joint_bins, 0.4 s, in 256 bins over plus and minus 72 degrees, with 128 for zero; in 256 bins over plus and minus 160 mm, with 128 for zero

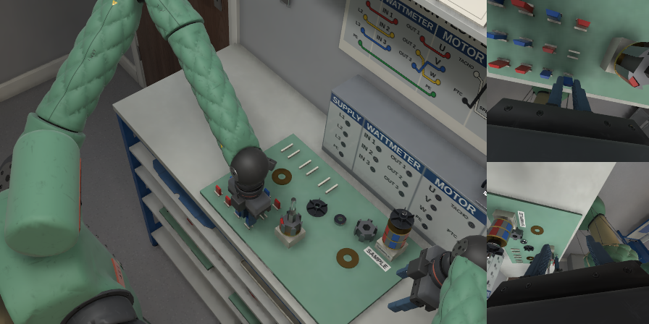R joints -36 112 47 107 136 -94 88, 619 -424 211, -27 37 -89, -81 -59 0, 68. L joints 131 20 -121 130 -66 57 -82, 509 -31 57, 0 0 -100, 11 -99 0, 18. Torso joints 512. Camera 94 -678 1246, 33 53 -78, 85 -53 0

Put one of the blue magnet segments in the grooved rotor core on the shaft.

128 128 128 128 128 128 128 158 136 119 135 117 146 132 151 37 128
